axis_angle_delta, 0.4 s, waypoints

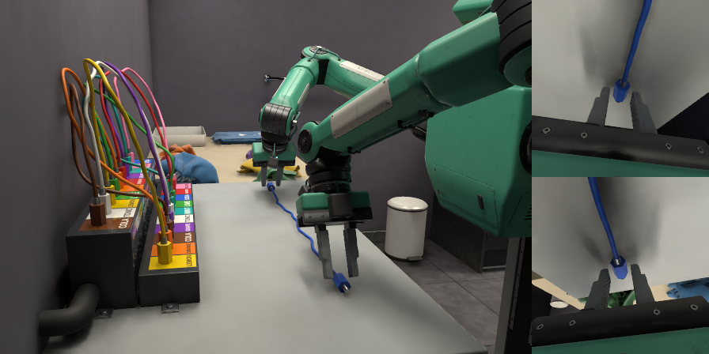R 505 -328 27, -2 -48 -88, 100 -4 0, 29. L 501 252 28, 0 47 -88, -100 -1 0, 30. Base. Camera 727 880 335, -16 -96 -23, -99 17 0

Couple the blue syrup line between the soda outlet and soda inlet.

right position: -0.1 0.1 -1.0; rotation: 0.51 -0.82 -0.26 0.1
left position: -0.1 0.0 -1.1
base: 0.0 0.0 0.0
